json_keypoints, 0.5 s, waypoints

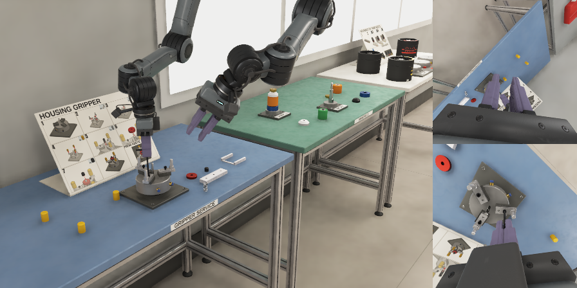R 423 -289 168, 0 0 -100, 90 45 0, 4. L 650 -18 346, 5 -57 -82, 32 -77 55, 22. Base. Camera 1638 402 727, -87 -33 -36, -35 94 -1
{"right": {"points": [422.5, -288.7, 287.7, 411.6, -294.4, 167.7, 433.5, -283.5, 167.7]}, "left": {"points": [644.8, 49.9, 444.2, 657.2, -34.6, 357.4, 643.4, -2.0, 333.9]}, "base": [0.0, 0.0, 0.000]}

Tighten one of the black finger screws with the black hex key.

{"right": {"points": [423.2, -289.4, 286.5, 413.2, -281.9, 166.6, 432.3, -296.6, 166.5]}, "left": {"points": [644.6, 50.1, 444.1, 657.1, -34.5, 357.3, 643.3, -1.8, 333.8]}}
